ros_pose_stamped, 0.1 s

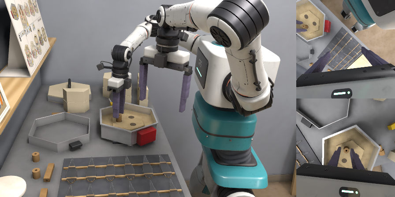R 438 -128 953, 1 0 -100, -34 -94 -1, 38. L 279 139 1138, 0 0 -100, -87 50 0, 128. Base. Camera 342 937 1493, -2 -92 -40, -100 -1 7
right_pose: {position: {x: 0.4383, y: -0.1281, z: 0.9530}, orientation: {x: -0.985, y: 0.172, z: -0.006, w: 0.002}}
right_gripper: {position: 0.0383}
left_pose: {position: {x: 0.2794, y: 0.1392, z: 1.1375}, orientation: {x: 0.502, y: -0.865, z: -0.001, w: 0.001}}
left_gripper: {position: 0.1280}
base: {forward: 0.0000, left: 0.0000, turn_left: 0.000}

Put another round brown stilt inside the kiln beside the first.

right_pose: {position: {x: 0.4608, y: -0.1077, z: 0.9780}, orientation: {x: -0.990, y: 0.133, z: -0.037, w: 0.023}}
right_gripper: {position: 0.0443}
left_pose: {position: {x: 0.2794, y: 0.1394, z: 1.1375}, orientation: {x: 0.502, y: -0.865, z: 0.000, w: 0.001}}
base: {forward: -0.0002, left: 0.0000, turn_left: 0.000}
